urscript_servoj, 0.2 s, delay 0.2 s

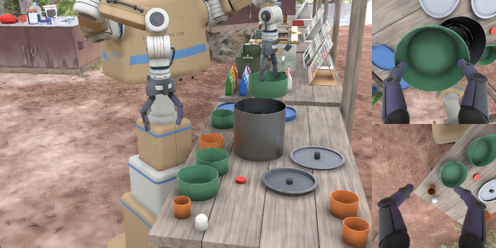R joints 117 28 -125 90 -68 24 69, 440 -278 251, 0 0 -100, 17 98 0, 86, tips 0 -51 146, 0 51 147. L joints 123 34 -117 113 -73 21 -83, 365 259 283, 0 1 -100, 35 -94 -1, 110, tips 0 59 148, 0 -67 148. Torso joints 588. Base. Camera 1480 -935 722, -76 54 -36, 59 81 -3
servoj([2.0484, 0.4811, -2.1891, 1.5646, -1.1797, 0.4155, 1.2114]) # right
rq_move(82) # right
set_thumb([0.000, -0.051, 0.146]) # right
set_index([0.000, 0.051, 0.147]) # right
servoj([2.1519, 0.5971, -2.0362, 1.9799, -1.2770, 0.3742, -1.4561]) # left
rq_move(33) # left
set_thumb([0.000, 0.059, 0.148]) # left
set_index([0.000, -0.067, 0.148]) # left
set_torso([0.588])
set_base([0.000, 0.000, 0.0000])

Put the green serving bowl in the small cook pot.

servoj([2.0471, 0.4809, -2.1899, 1.5625, -1.1790, 0.4158, 1.2100]) # right
servoj([2.1483, 0.5302, -2.0410, 1.9392, -1.2571, 0.3952, -1.4297]) # left
rq_move(0) # left
set_thumb([0.000, 0.087, 0.138]) # left
set_index([0.000, -0.107, 0.124]) # left
set_base([0.000, 0.000, -0.0005])
